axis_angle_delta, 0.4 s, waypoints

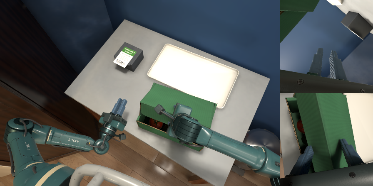R 438 3 202, 41 28 -87, 91 -3 42, 59. L 442 236 142, 100 -2 2, 3 92 -38, 16. Base. Camera 190 -40 946, 36 25 -90, 37 -92 -10

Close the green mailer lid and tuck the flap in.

right position: -2.1 -0.1 -4.4; rotation: -0.06 -1.00 0.00 15.1; gripper: 5.8
left position: 3.2 3.4 -1.4; rotation: -0.90 0.34 -0.28 16.9; gripper: 1.8
base: 0.0 0.0 0.0
